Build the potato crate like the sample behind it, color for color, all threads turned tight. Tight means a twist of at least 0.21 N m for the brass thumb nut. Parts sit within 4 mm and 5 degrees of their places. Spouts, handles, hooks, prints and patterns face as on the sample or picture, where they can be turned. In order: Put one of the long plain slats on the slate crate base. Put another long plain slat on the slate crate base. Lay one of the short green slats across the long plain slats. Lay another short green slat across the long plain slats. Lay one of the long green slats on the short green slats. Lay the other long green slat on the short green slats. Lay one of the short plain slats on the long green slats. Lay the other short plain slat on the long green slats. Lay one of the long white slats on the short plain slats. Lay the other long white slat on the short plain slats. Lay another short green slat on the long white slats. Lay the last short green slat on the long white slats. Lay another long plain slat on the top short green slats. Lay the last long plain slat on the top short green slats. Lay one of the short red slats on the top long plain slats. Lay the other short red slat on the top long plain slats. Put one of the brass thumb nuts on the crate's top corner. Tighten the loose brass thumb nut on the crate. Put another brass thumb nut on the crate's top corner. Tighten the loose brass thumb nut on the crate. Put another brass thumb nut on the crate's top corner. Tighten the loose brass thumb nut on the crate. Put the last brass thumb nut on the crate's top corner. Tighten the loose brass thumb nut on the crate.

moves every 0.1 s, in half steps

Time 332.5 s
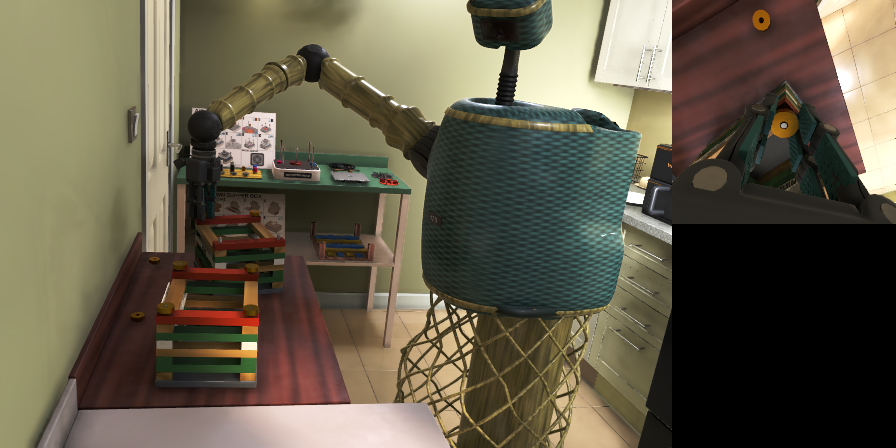C517 R419618643500600500558500582025e484517734

R503498499500546500500
R503498499500524500500
hold
hold
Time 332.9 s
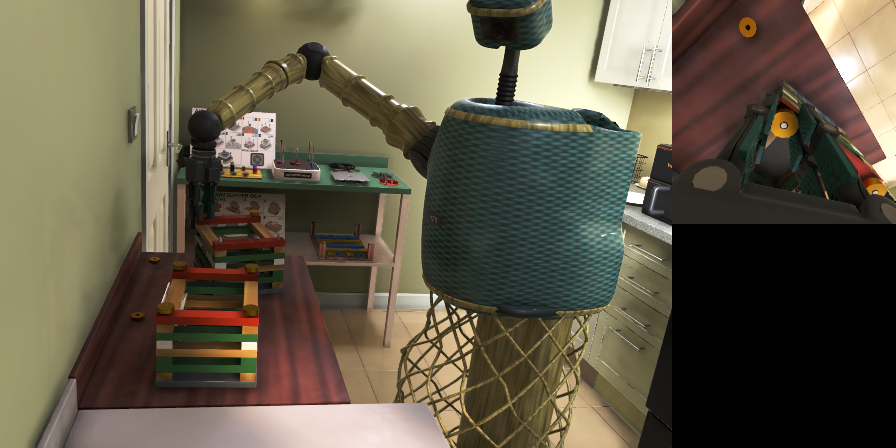C517 R419618643499600500569500572025e484515733

R503498499501532498500e499500497
R503500499501558498500
R503500499500544500500
hold
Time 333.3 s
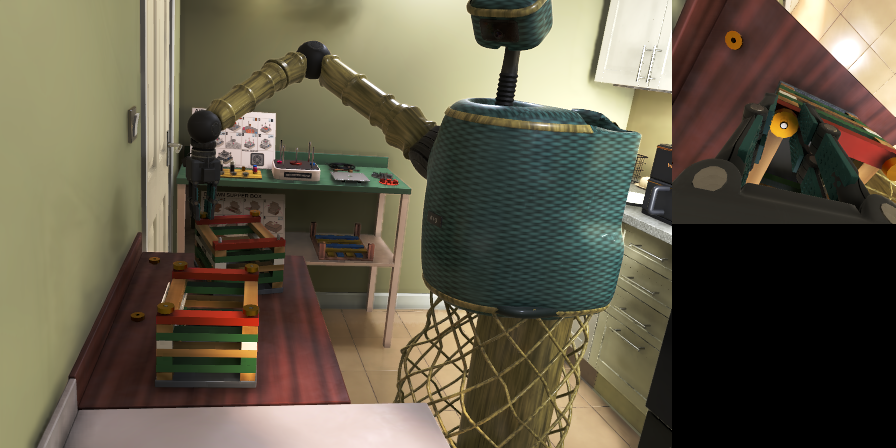C517 R419618643500600500586500551026e485514733

hold
hold
R503498499500504500511
hold
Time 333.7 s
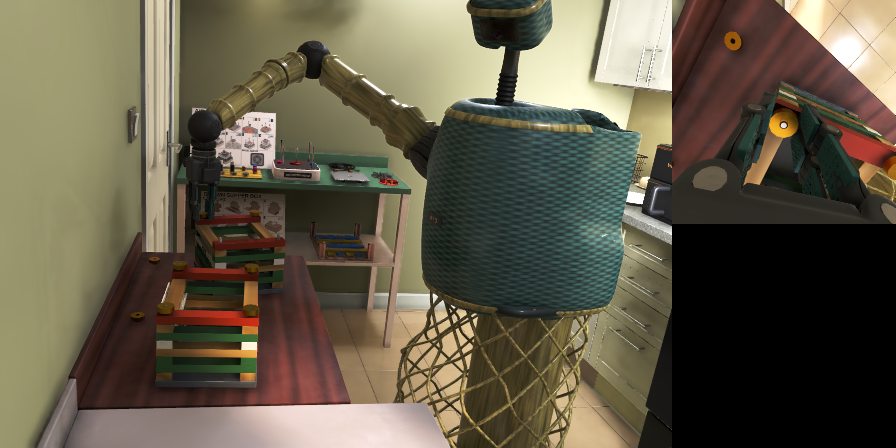C517 R419618643500600500587500550036e485514733

hold
R501500498
R501500498500476500500
R500500500500434500500
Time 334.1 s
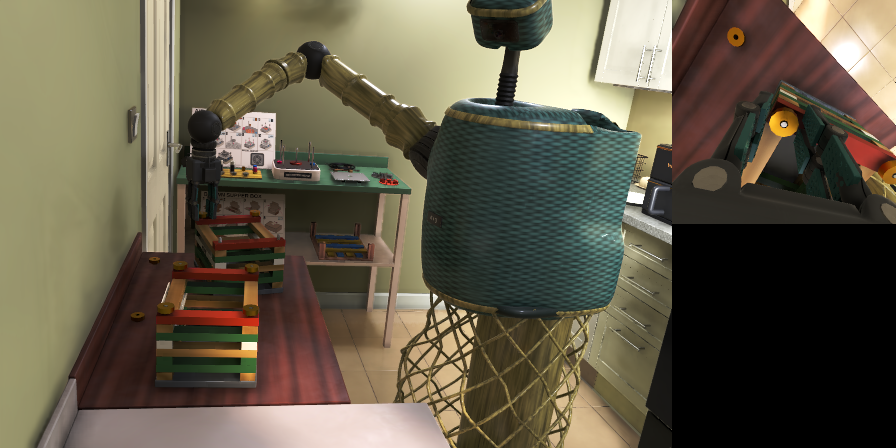C517 R419618643500600500579500561037e485514733

R500500500500406500500
R500498500500396500500
R501498498500396500500
R501500498500396500500
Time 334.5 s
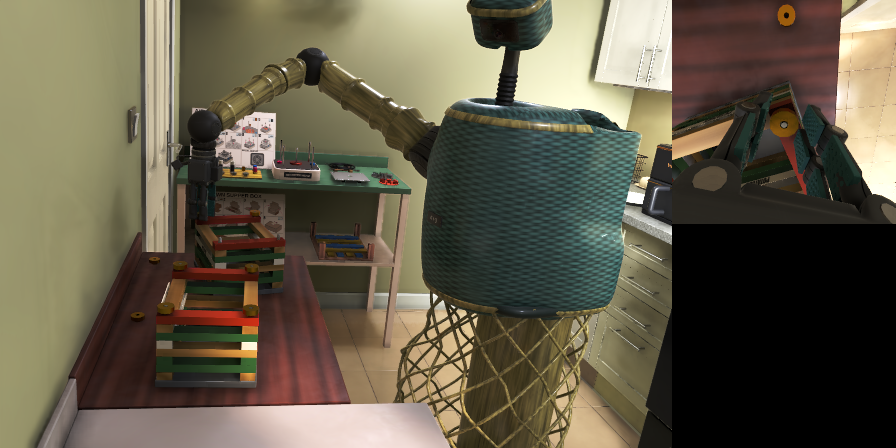C517 R419618643500600500513500599037e484519736

R501500498500396500500
R500498500500396500500
R500498500500396500500
R503500499500396500500
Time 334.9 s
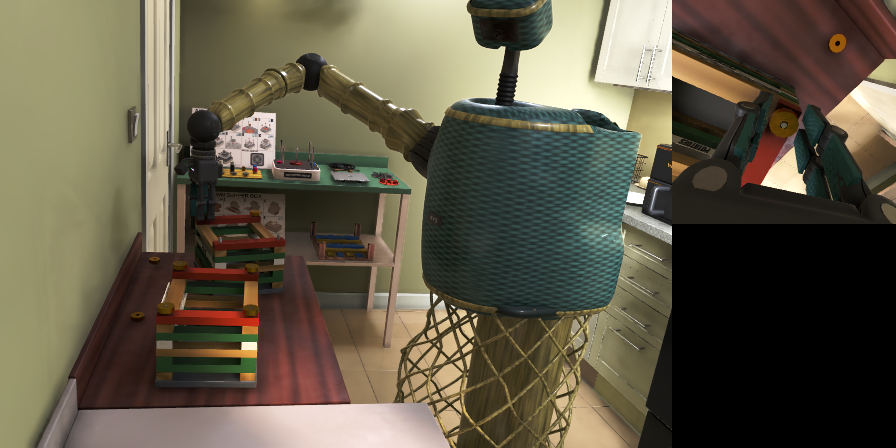C517 R419618643500600500438500579037e484523738

R501500498499396502500
R501500498500398500500
R501498498500400500500
R500498500500400500500e498520510
